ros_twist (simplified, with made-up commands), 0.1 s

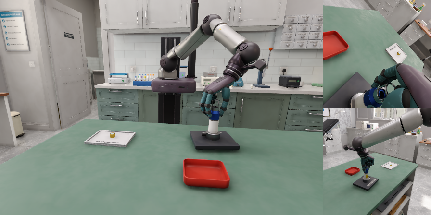R 606 212 958, 0 0 -100, 31 -95 0, 31, tips 15 25 124, 24 71 126, 6 71 125, -10 41 66, -22 39 59. Camera 1222 89 1131, -96 -11 -25, -11 99 1

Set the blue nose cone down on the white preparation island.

twist: {linear: {x: -0.004, y: -0.005, z: 0.000}, angular: {x: 0.00, y: 0.01, z: 0.52}}
gripper: {position: 0.014}
thumb: {thumb_x: 0.000, thumb_y: 0.032, thumb_z: -0.015}
index: {index_x: -0.001, index_y: -0.016, index_z: -0.006}
middle: {middle_x: 0.000, middle_y: -0.016, middle_z: -0.006}
ring: {ring_x: 0.000, ring_y: 0.000, ring_z: 0.000}
little: {little_x: 0.000, little_y: 0.000, little_z: 0.000}
